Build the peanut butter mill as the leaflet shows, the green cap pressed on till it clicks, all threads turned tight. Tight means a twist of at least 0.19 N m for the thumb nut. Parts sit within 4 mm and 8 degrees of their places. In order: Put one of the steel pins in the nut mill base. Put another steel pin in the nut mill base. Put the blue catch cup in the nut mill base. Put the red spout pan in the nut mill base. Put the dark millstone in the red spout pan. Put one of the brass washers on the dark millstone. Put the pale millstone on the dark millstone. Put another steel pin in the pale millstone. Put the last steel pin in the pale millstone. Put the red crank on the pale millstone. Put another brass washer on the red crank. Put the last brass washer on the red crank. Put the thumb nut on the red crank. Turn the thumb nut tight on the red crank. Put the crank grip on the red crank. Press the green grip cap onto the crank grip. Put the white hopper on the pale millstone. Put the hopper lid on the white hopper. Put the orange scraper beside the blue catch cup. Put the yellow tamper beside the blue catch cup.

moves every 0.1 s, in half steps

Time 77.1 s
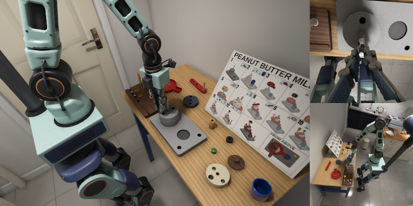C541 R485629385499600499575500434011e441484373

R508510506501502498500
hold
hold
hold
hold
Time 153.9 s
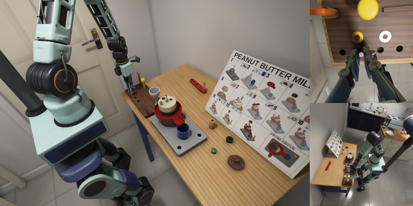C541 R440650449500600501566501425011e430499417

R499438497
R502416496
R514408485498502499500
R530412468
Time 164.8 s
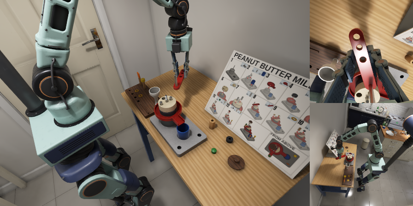C541 R510615421501600501592499460028e450491386

R449446423499544502500
R450448421499544502500
R448454417498542504500
R446462417498540504500
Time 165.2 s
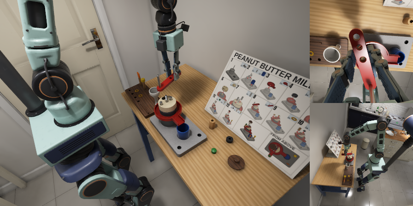C541 R499604404501600501574500432028e434482375

R450482421497534501500
R454502427497530501500
R467526445499524502500
R479542467499518502500
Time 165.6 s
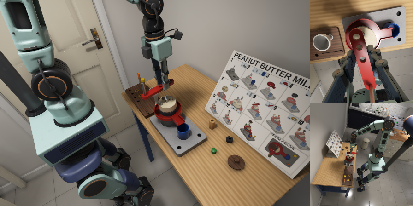C541 R489604389501600501556500417028e424478368

R490540484497512501500
R496528496497508501500
R500512500
R500504500
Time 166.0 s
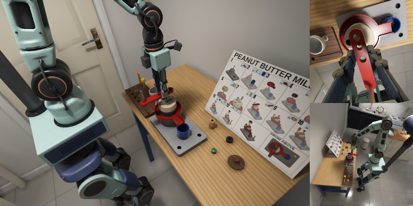C541 R488610387500600499551499414028e427479370

hold
hold
R500504500
R500510500502500501500
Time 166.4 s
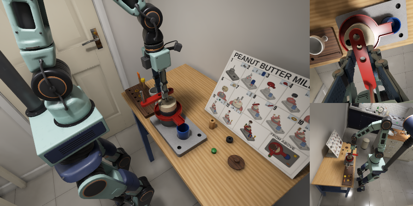C541 R488611387501600499551499414028e428479370

R500516500
R500518500
R500520500
R500520500
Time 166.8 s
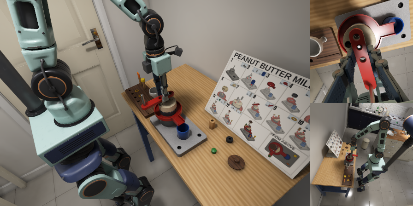C541 R488616387500600500551500414028e431480371

R500514500
R500508500
hold
hold
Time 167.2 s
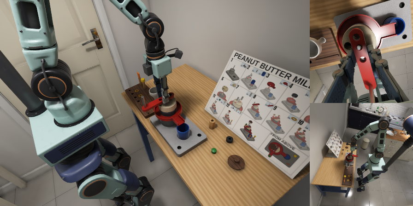C541 R488617387500600500551500414028e433481372

hold
R500500500
R500506500
R500510500
R500510500
